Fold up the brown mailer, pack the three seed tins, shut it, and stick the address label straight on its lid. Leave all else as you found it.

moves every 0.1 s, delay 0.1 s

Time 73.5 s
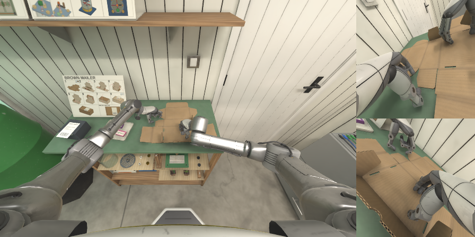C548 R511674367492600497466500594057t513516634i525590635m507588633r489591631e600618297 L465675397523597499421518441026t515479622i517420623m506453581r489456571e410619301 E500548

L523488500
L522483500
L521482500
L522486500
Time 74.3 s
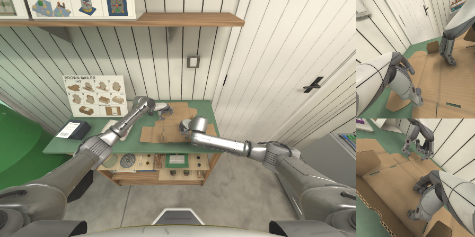C548 R511674367492600497466500594057t513516634i525590635m507588633r489591631e599618297 L486667398522598499421517441026t515479622i517420623m506453581r489456571e419619305 E500548

L519512500
L513514500
L510512499
L505507499
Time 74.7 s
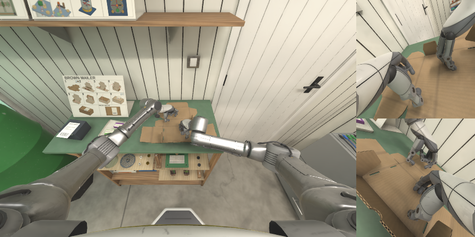C548 R511674367492600497466500594057t513516634i525590635m507588633r489591631e599618297 L492673398522598499421517441026t515479622i517420623m506453581r489456571e425620306 E500548

hold
L500500500
hold
L499498500
L493490499
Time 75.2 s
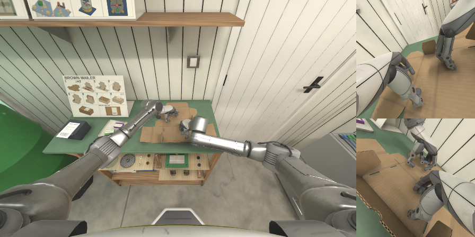C548 R511674367492600497466500594057t513516634i525590635m507588633r489591631e599618297 L492673398522597499421517441026t515479622i517420623m506453581r489456571e426620306 E500548

L485482499
L474478499
L463479499
L454487500
